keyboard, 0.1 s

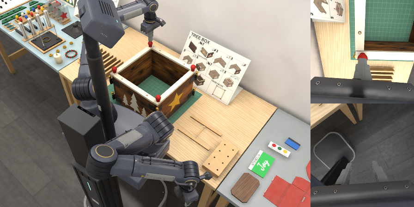R 129 1147 455, 0 100 0, 41 0 -91, 49. L -20 1022 1355, 0 100 0, -70 0 -72, 0. Base. Camera 1313, 1 77 64, 100 -1 0

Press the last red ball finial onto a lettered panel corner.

L> a1 f2
